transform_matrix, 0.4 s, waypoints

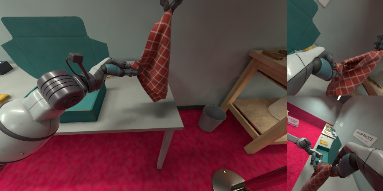R 695 -134 463, -2 26 -97, 32 92 24, 0, tips 20 53 151, 29 69 154, 5 67 153. L 656 -3 257, 19 -94 -28, -98 -19 -2, 0, tips 19 -50 154, 30 -65 156, 6 -62 154. Base. Head -5 42. Camera 248 -7 489, 74 -7 -67, -9 -100 0
right matrix: -0.946 0.323 -0.023 0.695 0.307 0.916 0.259 -0.134 0.105 0.238 -0.966 0.463; gripper: 0.000; thumb: 0.020 0.053 0.151; index: 0.029 0.069 0.154; middle: 0.005 0.067 0.153
left matrix: 0.037 -0.981 0.189 0.656 -0.282 -0.192 -0.940 -0.003 0.959 -0.019 -0.284 0.257; gripper: 0.000; thumb: 0.019 -0.050 0.154; index: 0.030 -0.065 0.156; middle: 0.006 -0.062 0.154
base: 0.000 0.000 0.000
head: -0.089 0.734

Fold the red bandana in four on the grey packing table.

right matrix: -0.851 0.522 -0.063 0.688 0.488 0.829 0.275 -0.144 0.195 0.203 -0.960 0.450; thumb: 0.025 0.075 0.142; index: 0.029 0.051 0.147; middle: 0.006 0.061 0.150
left matrix: 0.032 -0.993 0.111 0.656 -0.426 -0.114 -0.897 0.015 0.904 -0.019 -0.427 0.280; thumb: 0.025 -0.082 0.141; index: 0.029 -0.042 0.145; middle: 0.007 -0.054 0.150
head: -0.090 0.732
